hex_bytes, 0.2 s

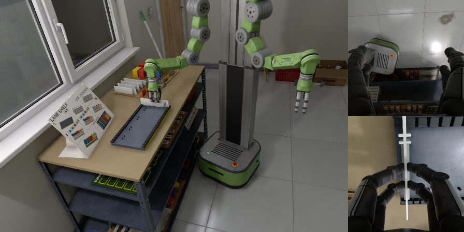R -214 883 1514, -1 100 -1, -33 -1 -94, 0, tips 18 -7 146, 18 7 146, -18 7 146, -18 -7 146. L 605 790 1184, 0 100 0, -39 0 -92, 126, tips 18 74 147, 18 -74 147, -18 -74 147, -18 74 147. Base. Camera 957, -6 56 83, 99 10 0

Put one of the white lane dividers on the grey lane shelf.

8007FD83F800800800FFF800800800800800800800800800800800800800800800800800800000800800800800800800800800800800800800800800800
